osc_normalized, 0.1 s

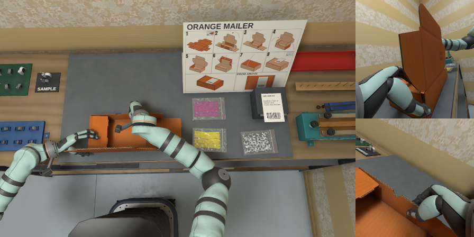R 554 -32 851, -4 33 -94, 100 2 -3, 0, tips 13 32 104, 17 42 105, 3 42 103. L 431 111 872, -10 -75 -66, -72 51 -47, 65, tips 13 -1 104, 17 -79 105, 3 -79 105. Base. Camera 256 -208 1808, 28 0 -96, -2 -100 0

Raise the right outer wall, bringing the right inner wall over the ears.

[0.000, 0.000, 0.000, 0.000, 0.000, 0.000, 1.00, 0.000, 0.000, 0.000, 0.000, 0.000, 0.000, 0.000, 0.000, 0.000, 0.000, 0.000, 0.000, 0.050, -0.068, -0.082, -0.57, 0.000, 0.000, 0.000, 0.000, 0.000, 0.000, 0.000, 0.000, 0.000, 0.000, 0.000, 0.000]
